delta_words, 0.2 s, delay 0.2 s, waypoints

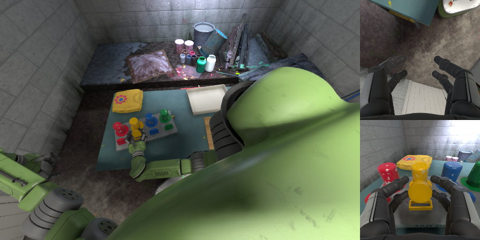R -276 699 301, -32 25 91, 94 -1 33, 43, tips 19 -30 147, 18 30 146, -18 32 147, -18 -32 147. L -627 639 85, 1 100 2, 39 1 -92, 57, tips 19 36 147, 18 -37 147, -18 -37 147, -18 36 147. Base. Head -37 60. Camera 797, 0 87 49, 100 0 0

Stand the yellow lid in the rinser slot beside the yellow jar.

R right 1 down 7 near 1 tipnear 1 close 1t500500500i500500500m500475493r500526493 L right 0 close 1t500501500i500500500m500500500r500501500 B500500500
